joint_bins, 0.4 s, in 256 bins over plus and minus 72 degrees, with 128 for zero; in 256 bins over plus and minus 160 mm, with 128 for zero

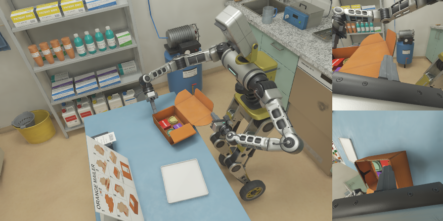R joints 71 29 -64 60 105 -78 -160, 569 -104 87, -2 66 -75, 5 -75 -66, 0. L joints 10 72 -49 127 -16 37 -135, 269 84 102, 6 -100 -1, -96 -6 -29, 0. Torso joints 399. Base. Camera 757 1111 1165, -16 -73 -66, -95 30 -11

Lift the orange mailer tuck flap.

128 128 128 128 128 128 128 11 145 132 125 132 131 126 169 0 128 128 128 128
